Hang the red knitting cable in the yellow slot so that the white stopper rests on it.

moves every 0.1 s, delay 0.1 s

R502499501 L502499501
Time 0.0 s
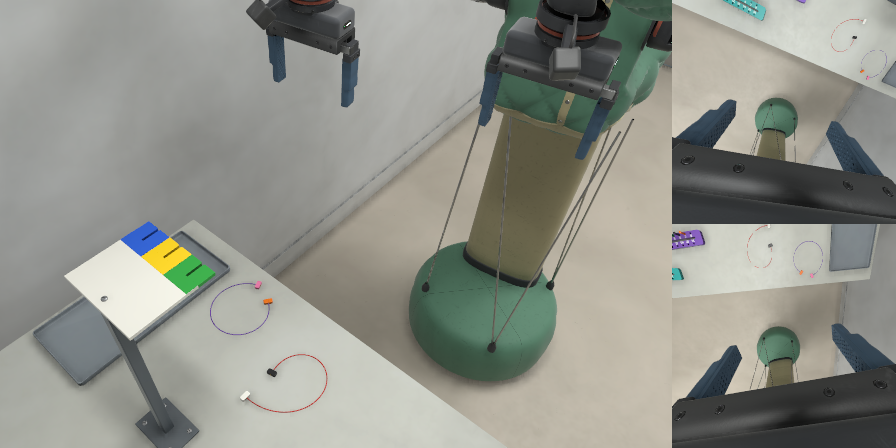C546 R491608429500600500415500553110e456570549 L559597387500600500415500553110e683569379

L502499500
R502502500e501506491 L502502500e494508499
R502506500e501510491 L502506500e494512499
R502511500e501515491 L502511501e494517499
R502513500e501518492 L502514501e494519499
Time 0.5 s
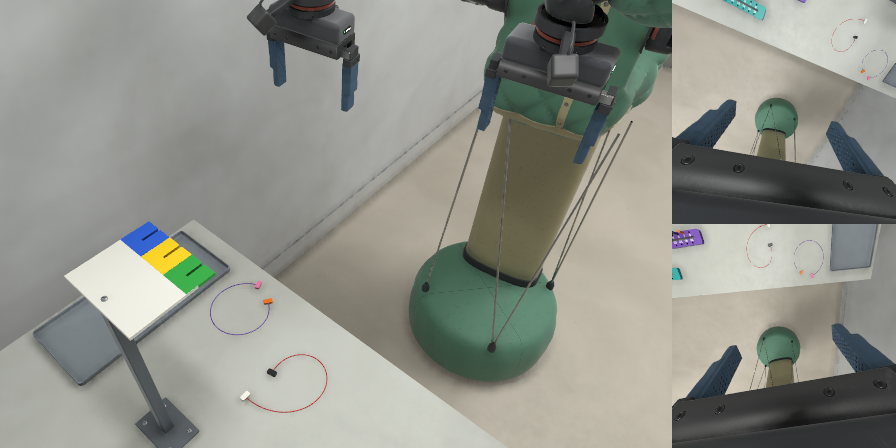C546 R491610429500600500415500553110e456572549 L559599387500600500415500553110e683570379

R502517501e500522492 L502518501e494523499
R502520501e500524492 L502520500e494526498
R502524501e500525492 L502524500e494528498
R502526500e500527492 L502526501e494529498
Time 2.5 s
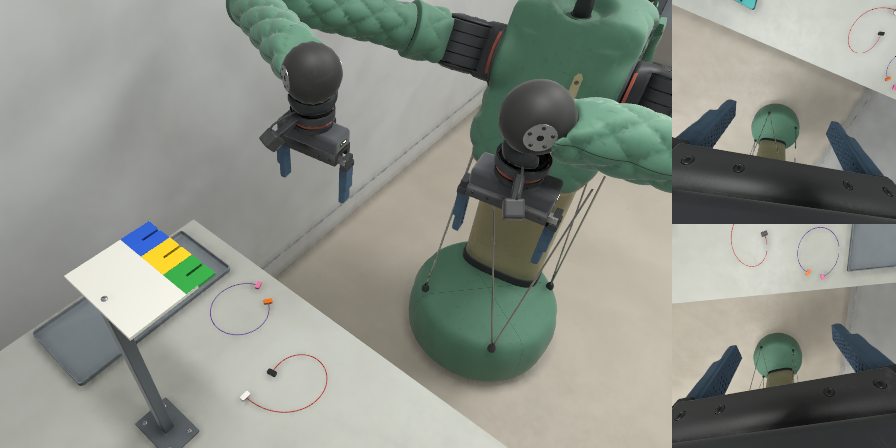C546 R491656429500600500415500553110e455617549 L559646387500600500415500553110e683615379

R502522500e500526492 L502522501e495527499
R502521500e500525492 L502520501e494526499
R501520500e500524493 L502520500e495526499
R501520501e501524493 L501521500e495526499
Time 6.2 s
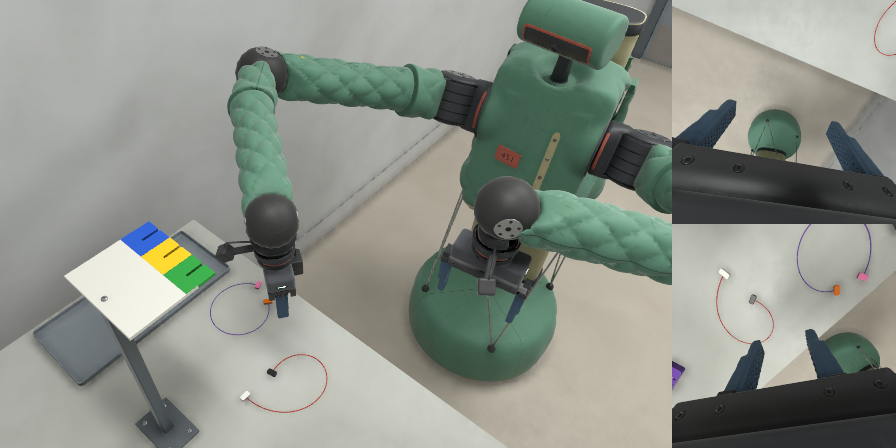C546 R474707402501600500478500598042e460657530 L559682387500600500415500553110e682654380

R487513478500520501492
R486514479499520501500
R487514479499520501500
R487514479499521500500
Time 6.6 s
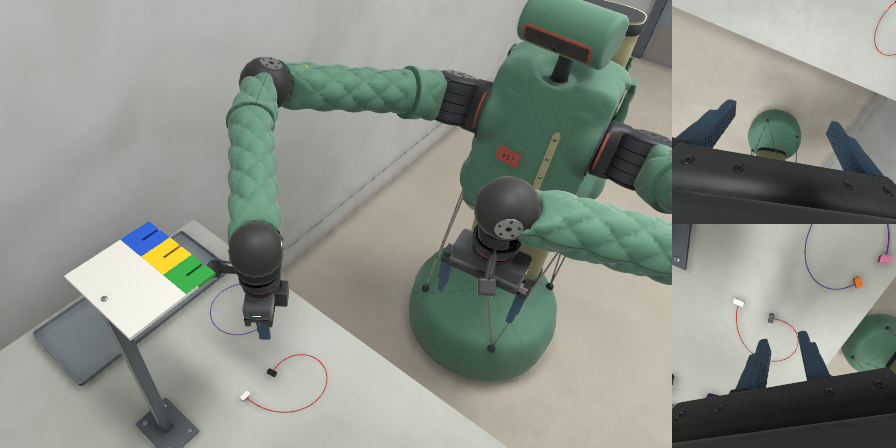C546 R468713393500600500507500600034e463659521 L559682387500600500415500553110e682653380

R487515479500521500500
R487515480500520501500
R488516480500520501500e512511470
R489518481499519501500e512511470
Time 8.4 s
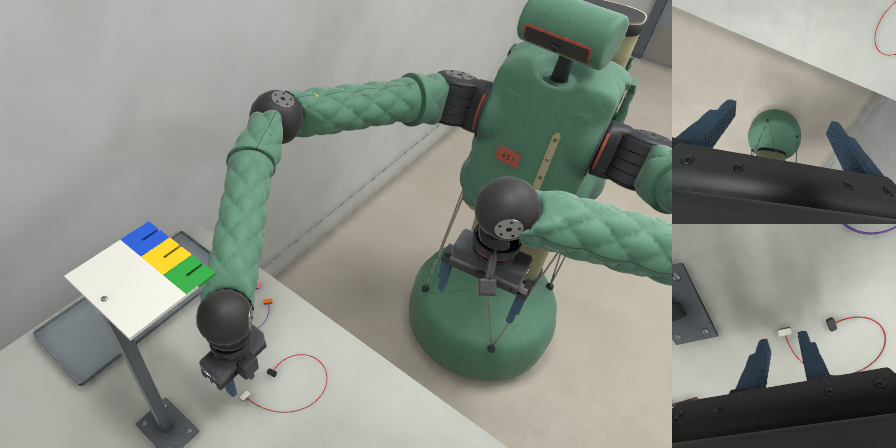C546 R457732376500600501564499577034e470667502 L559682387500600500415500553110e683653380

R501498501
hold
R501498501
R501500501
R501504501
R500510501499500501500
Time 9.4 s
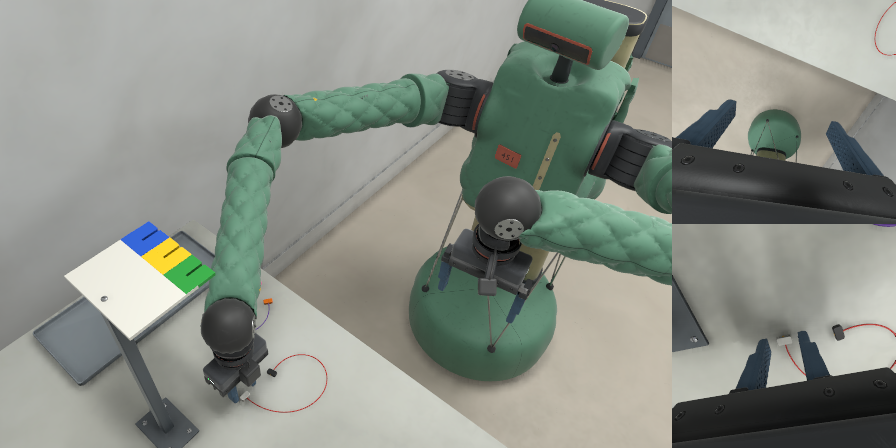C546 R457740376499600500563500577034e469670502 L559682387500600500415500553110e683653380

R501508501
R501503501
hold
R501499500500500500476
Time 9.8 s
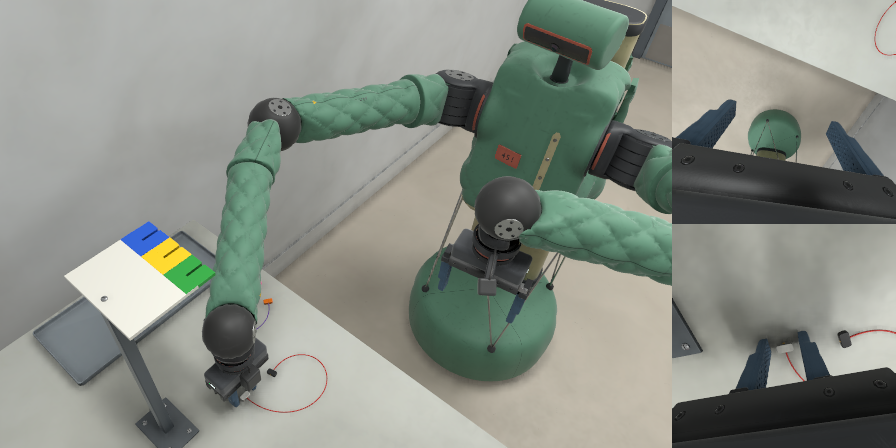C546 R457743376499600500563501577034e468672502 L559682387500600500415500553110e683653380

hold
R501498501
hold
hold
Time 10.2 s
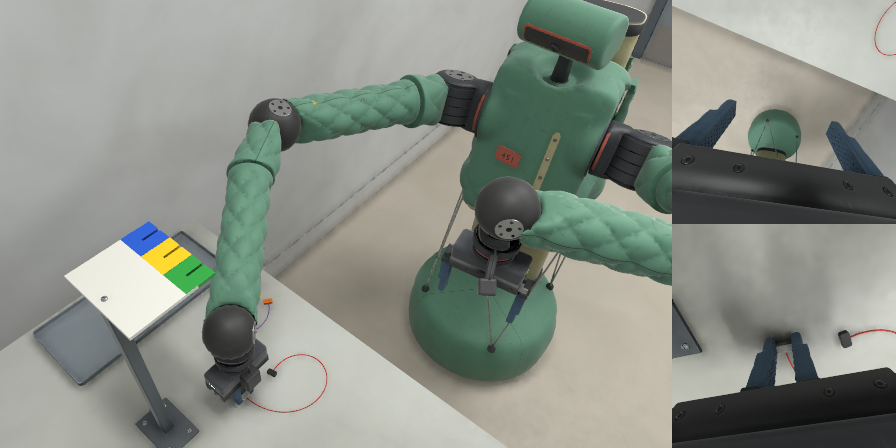C546 R457743376499600500563500577019e468673502 L559682387500600500415500553110e683653380

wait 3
R501496501
R500493501
R500486501500499502500
R500481501499497505500
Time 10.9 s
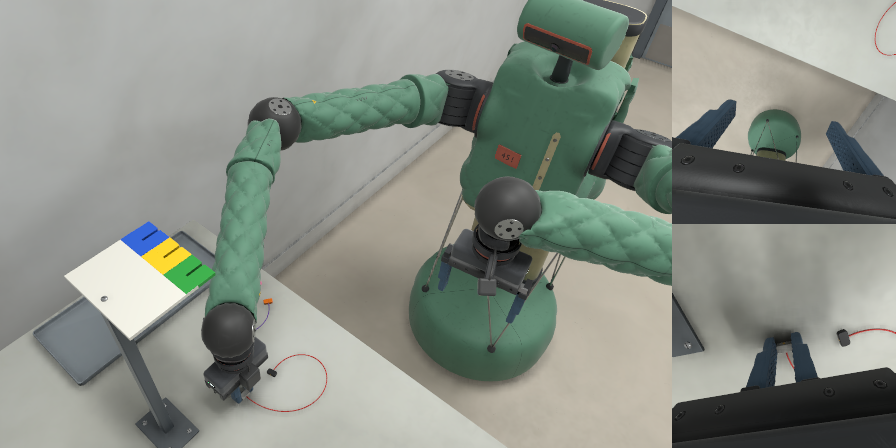C546 R457742376499600500563501577019e468672502 L559682387500600500415500553110e683653380

R500473501499495508500
R499468502499493510500e508482495
R498463503499491512500
R497459504499490514500
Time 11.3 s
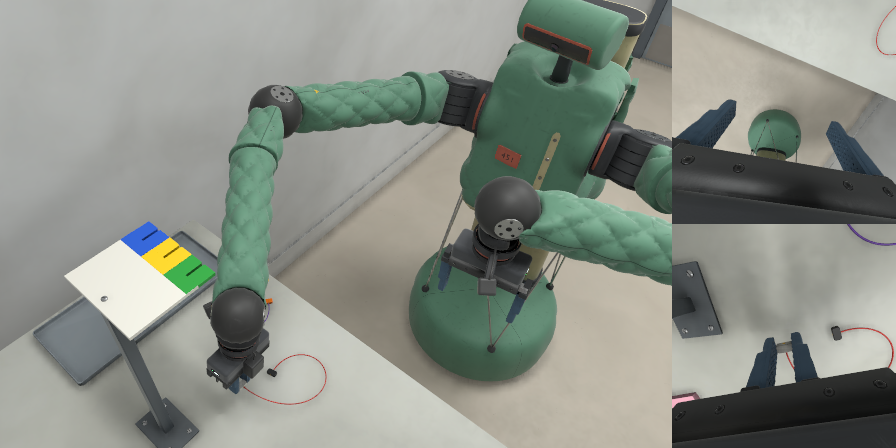C546 R456731376488599498556509582019e469665504 L559682387500600500415500553110e683653380

R497457505499489516500
R497457506499489517500
R498457506499489517500
R498457507499489517500
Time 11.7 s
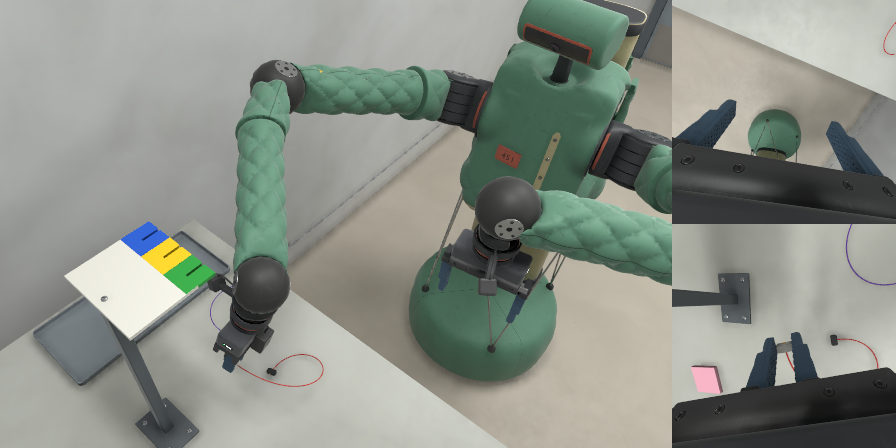C546 R455714378467594492539521589019e471653509 L559682387500600500415500553110e683653380

R498457508499488517500
R499457509499488516500e506478510
R499457509499488517500
R499458510499489517500
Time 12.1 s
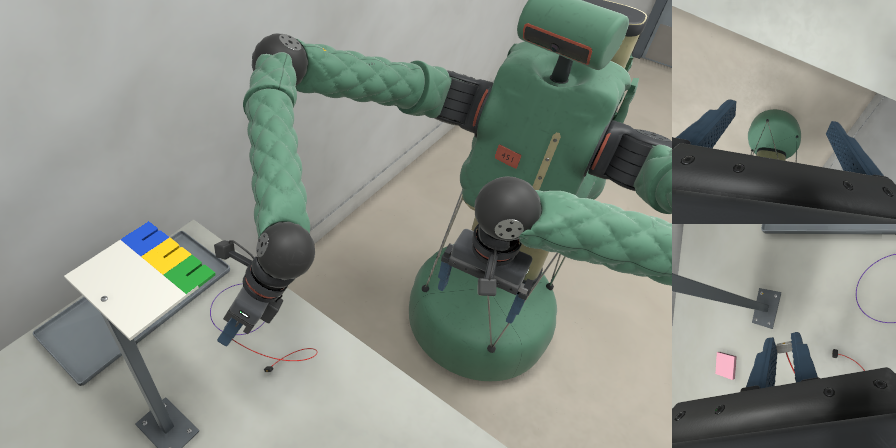C546 R454697381448583483518530594019e472642516 L559682387500600500415500553110e683654380

R499460510499489517500
R498462509499489517500
R499465508499488517500
R499467508499488517500
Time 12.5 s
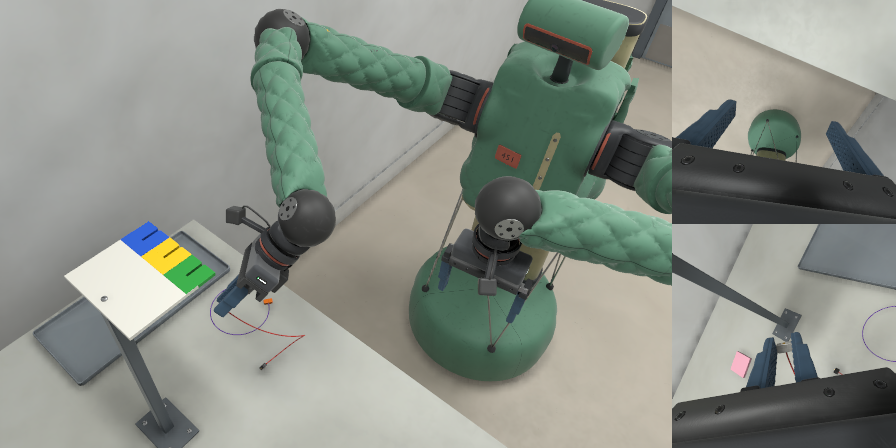C546 R453681384432568472494533594019e473633525 L559682387500600500415500553110e683654380

R499470508498488516500e501489514
R500471507498488517500e500491513
R500473506499489517500e499494512
R500473506499489517500e498497512
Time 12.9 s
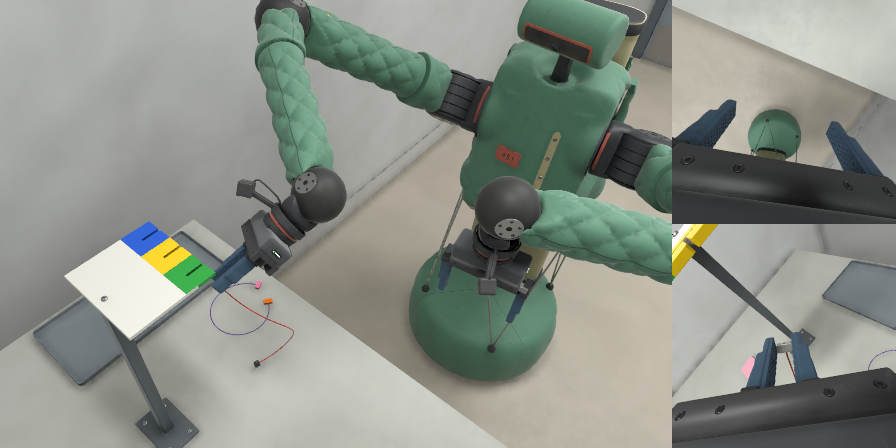C546 R452670387424550458470531590019e473628534 L559682387500600500415500553110e682654379

R500474505499488516500e498498513
R501473506498488517500
R500473506498488517500
R500472505498488517500
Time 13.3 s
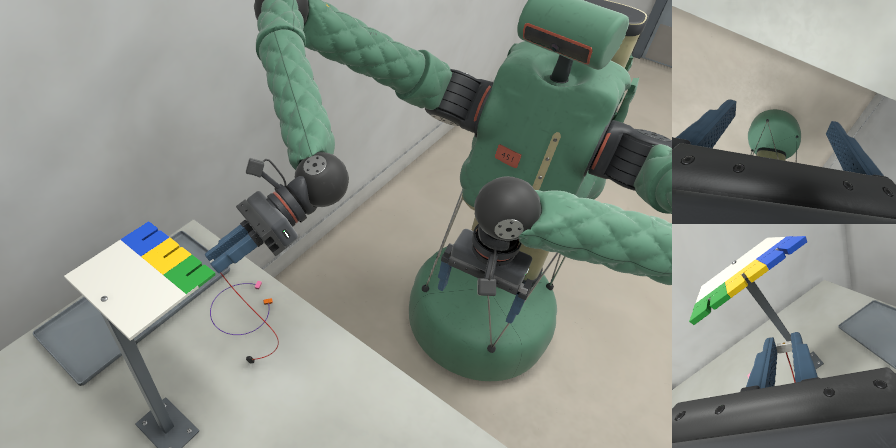C546 R452659389423531445450523583019e472625543 L559682387500600500415500553110e682654379

R500472504499488517500e492507513
R501473503499489516500e486518512
R499474502499490515500e487519510
R498476501498491514500e491513508
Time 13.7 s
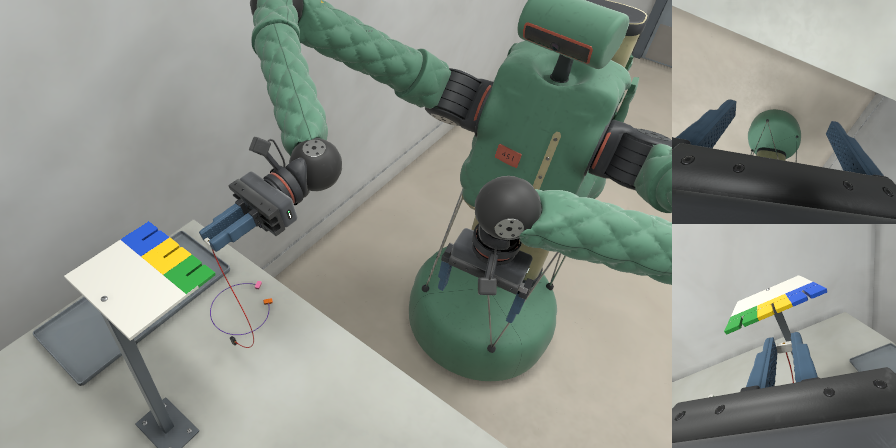C546 R451649390428513432433511573019e469627551 L559682387500600500415500553110e682654379

R499478500498492511500
R499481500499494508500
R499486499500496506500
R499490499
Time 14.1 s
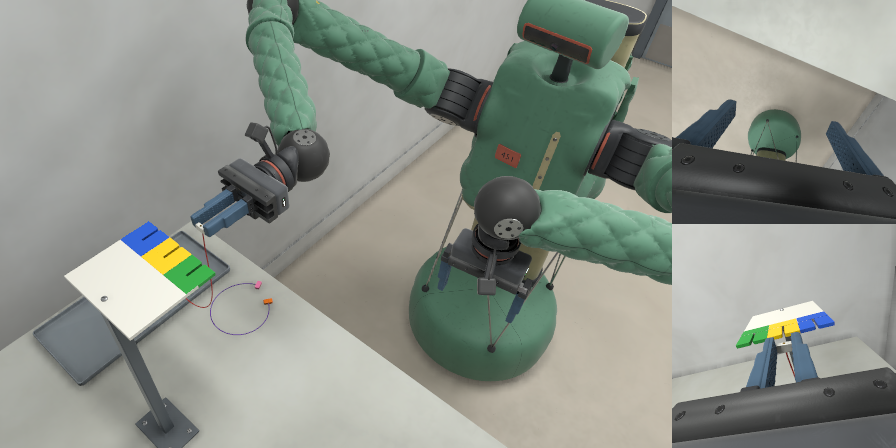C546 R450641390434501425425502566019e466630557 L559682388500600500415500553110e682654379

R500494499500499502500
R501496500
hold
hold
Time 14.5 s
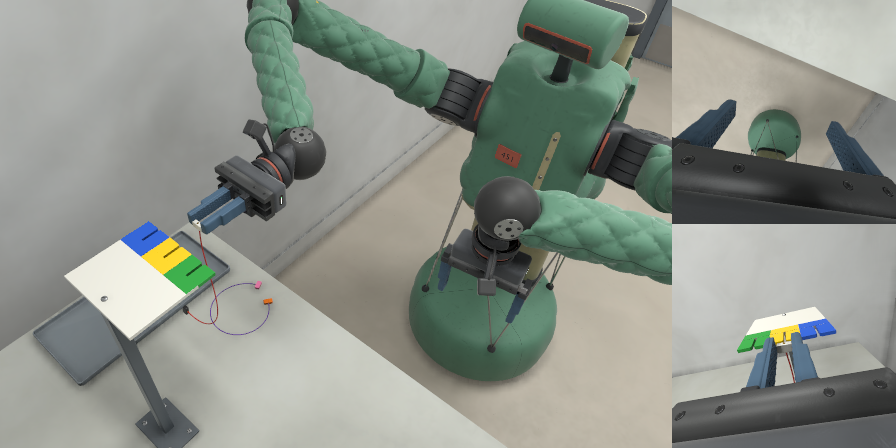C546 R449640390435500424424500565019e466630557 L559682387500600500415500553110e682654379

hold
hold
R503498500
hold
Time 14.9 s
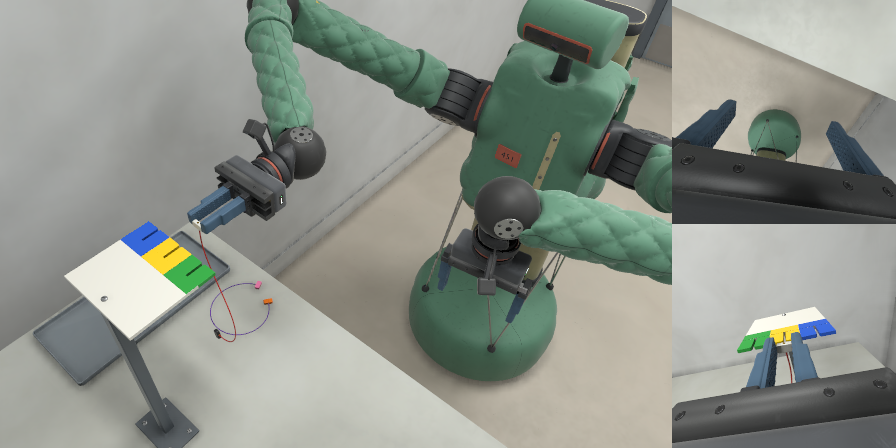C546 R449639390435500424424500565019e466630557 L559682388500600500415500553110e682654379

hold
hold
hold
hold
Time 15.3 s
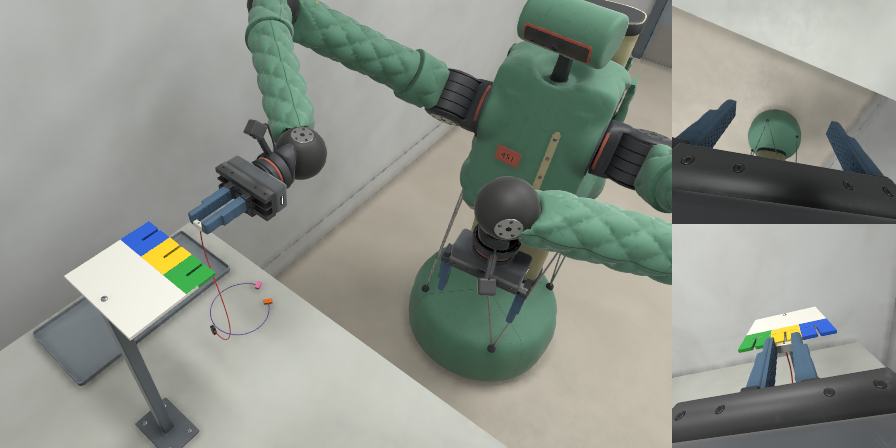C546 R450639390435500424424500565019e466630557 L559682387500600500415500553110e682654379

hold
R502497500
hold
hold
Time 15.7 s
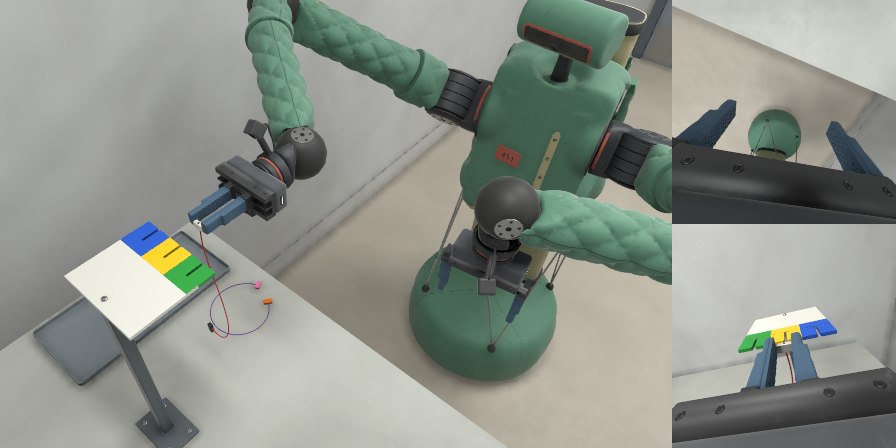C546 R450639390435500424424500565019e466630557 L559682387500600500415500553110e682654379

hold
hold
hold
R499498497
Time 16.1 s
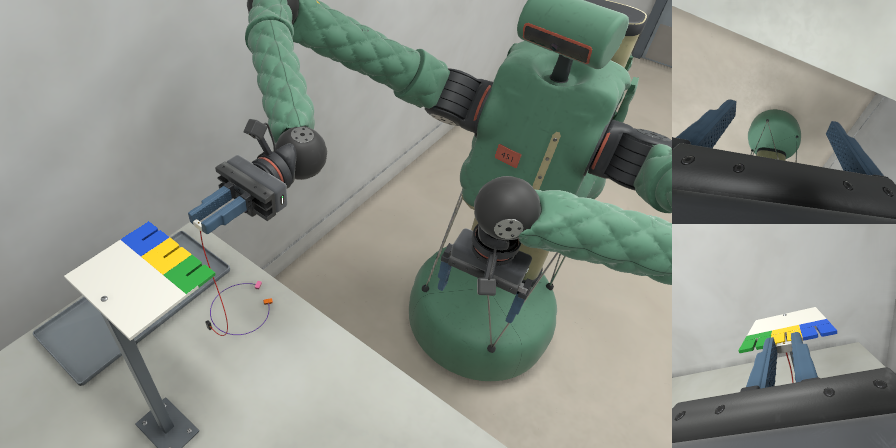C546 R450639390435500424424500565019e466630557 L559682387500600500415500553110e682654379

R496498494
R493499489
R491499486
R491499486
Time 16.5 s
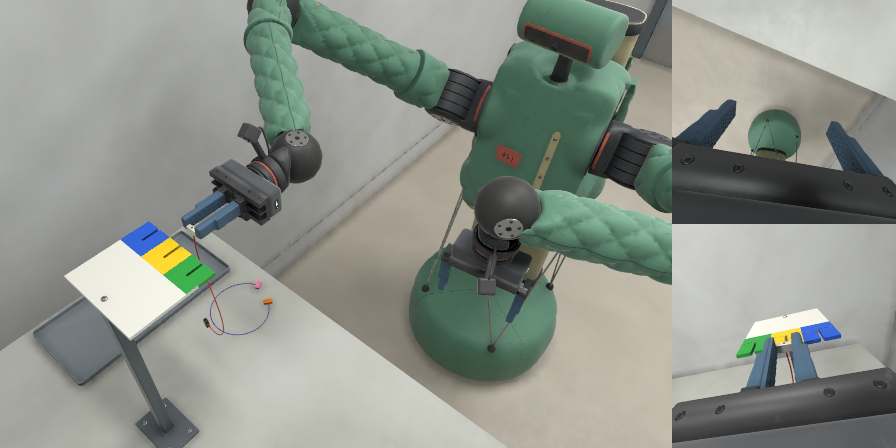C546 R447639386435500424424500565019e466630555 L559682387500600500415500553110e682654379

R492498489e502502482
R492498490e502502483
R493498491e501503483
R494499492e500505484
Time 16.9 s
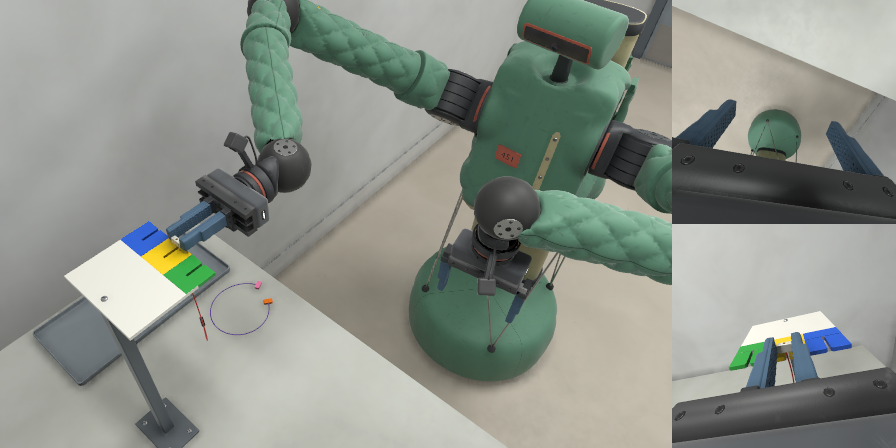C546 R443640381435500424424500565019e467630550 L559682388500600500415500553110e682654379

R496500494e500505485
R498501496e500505487
R500500498e500504489
Re500503491
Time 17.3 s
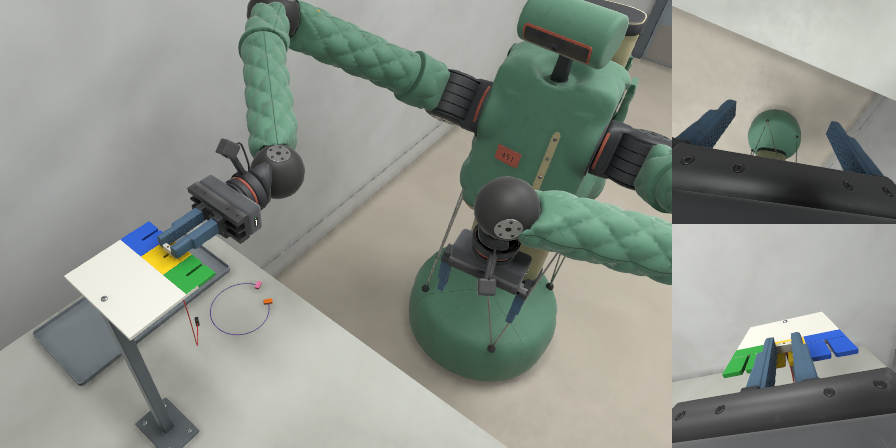C546 R441640379435500424424500565019e467631548 L559682387500600500415500553110e682654379

hold
hold
hold
R501498500500500500525
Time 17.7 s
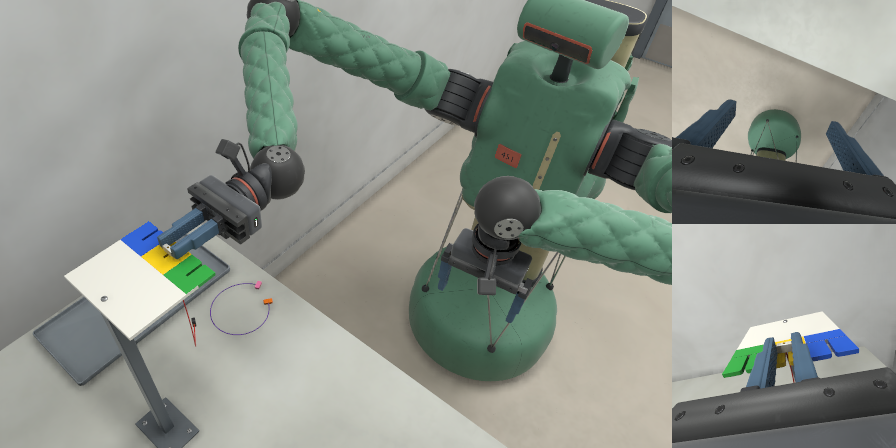C546 R441640379435500424424500565019e467631547 L559682388500600500415500553110e682654379

hold
hold
hold
hold
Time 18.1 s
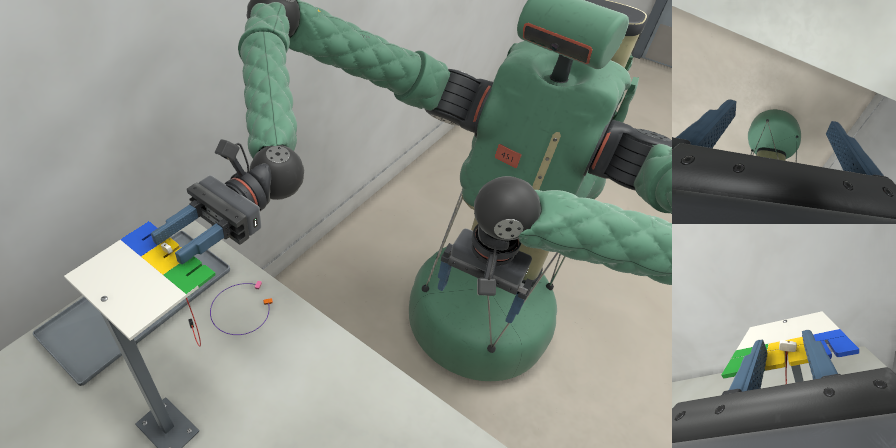C546 R441640378435500424424500565044e467631547 L559682387500600500415500553110e682654379

R504496502
R506494505
R512491512
R517488519
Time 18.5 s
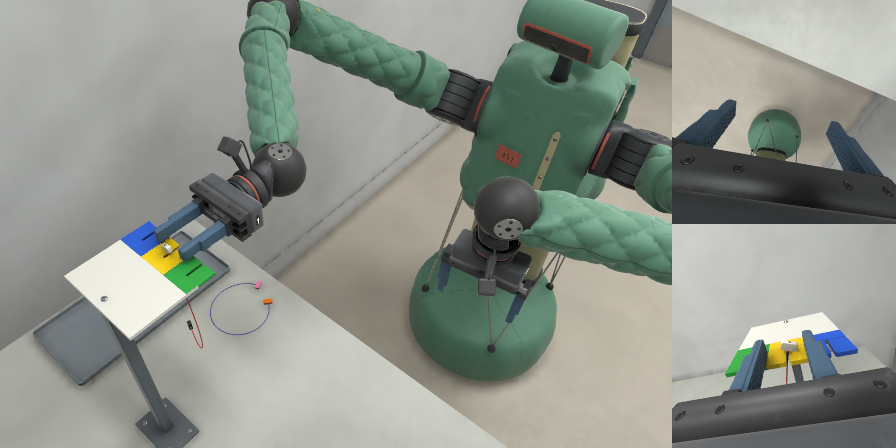C546 R442639380435500424424500565044e467631548 L559682387500600500415500553110e682654379

R523485526
R526484530e502494518
R524487526e502494514
R516491518e501497507
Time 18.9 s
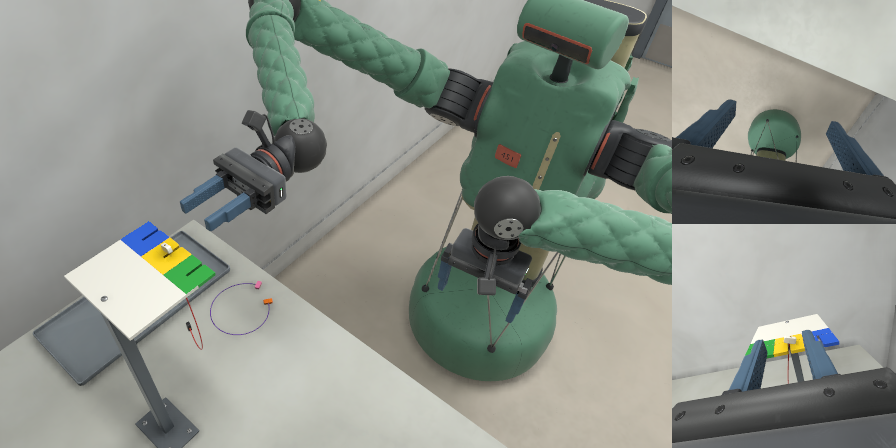C546 R451634391435500424424500565044e467628557 L559682388500600500415500553110e683654379

R509494509e500499500
Re500501495
R502498500
hold
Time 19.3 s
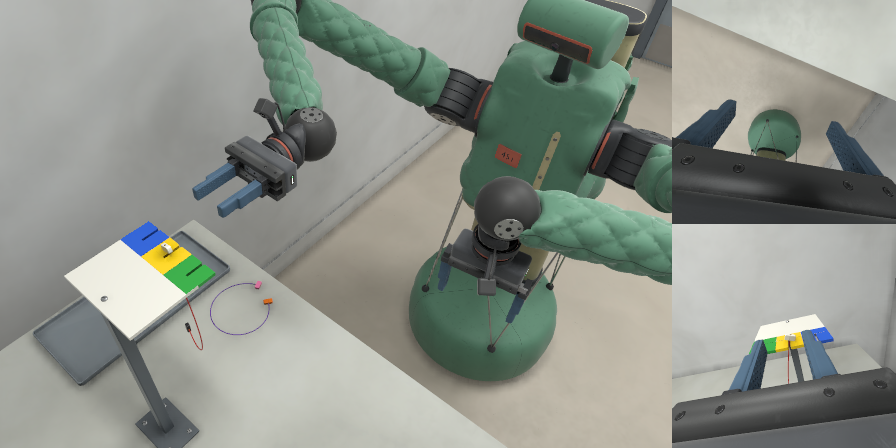C546 R454633394435500424424500565044e468627561 L559682387500600500415500553110e682654379

hold
hold
hold
hold
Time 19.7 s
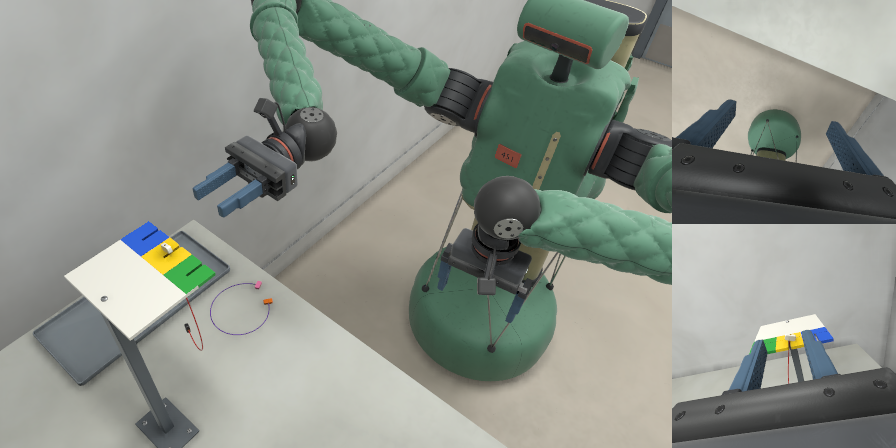C546 R454633394435500424424500565044e468627561 L559682388500600500415500553110e682654379

hold
hold
hold
hold
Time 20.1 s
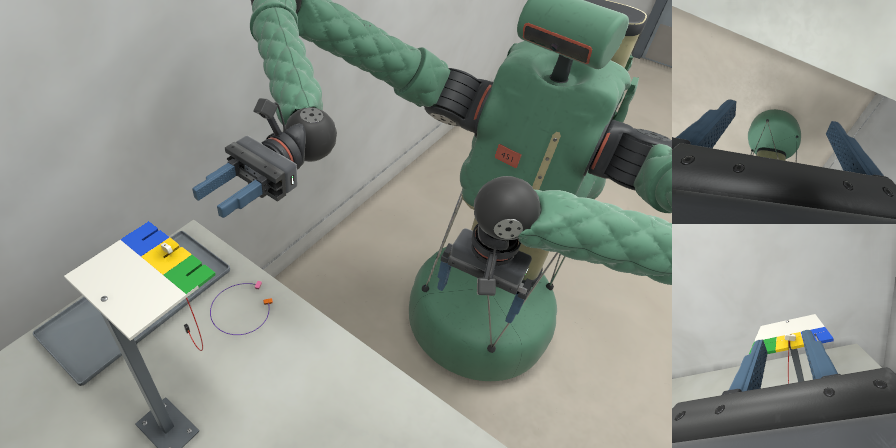C546 R454633394435500424424500565044e468627561 L559682388500600500415500553110e682654379

hold
hold
hold
hold
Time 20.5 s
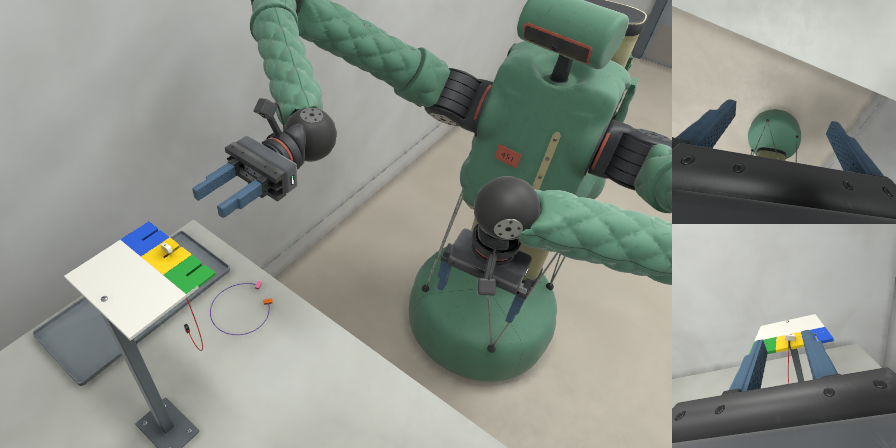C546 R454633394435500424424500565044e468627561 L559682388500600500415500553110e682654379

done
